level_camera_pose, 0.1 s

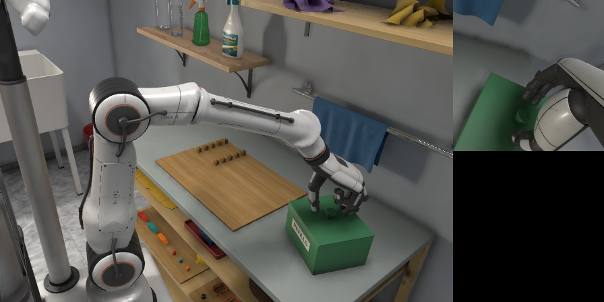R 316 640 829, 0 100 3, 100 0 9, 62, tips 21 24 176, 34 107 177, 9 108 177, -14 58 88, -31 56 79. Base. Camera 787, 2 50 87, 100 -4 0
R579660457500600503600500509062t500500500i500500500m500500500r500500500l500500500 B500500500

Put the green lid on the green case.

R576651456500600503600500509062t500501501i500501501m500500501r500499503l501500502
